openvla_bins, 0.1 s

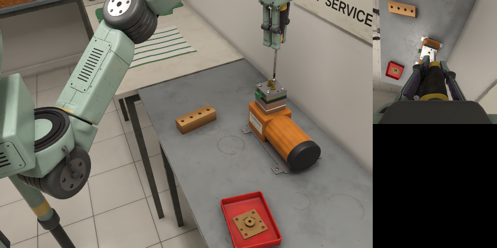R 219 -210 806, 11 76 64, 78 -47 42, 24. Base. Camera 665, -11 -76 -64

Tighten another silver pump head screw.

128 128 128 128 128 128 0 128 128 128
